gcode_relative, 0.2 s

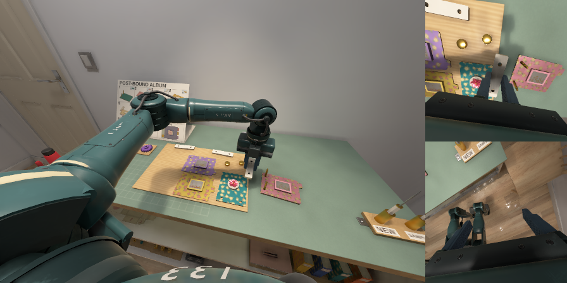R 304 -372 252, 0 0 -100, 0 -100 0, 110. L 492 99 75, 0 0 -100, 16 -99 0, 23. Base. Head 29 36. Camera 106 43 450, 71 39 -59, 49 -87 0

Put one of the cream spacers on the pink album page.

T2 G91 G1 X2.4 Y-13.6 Z-0.6 A0.0 B0.0 C0.0 S0.0
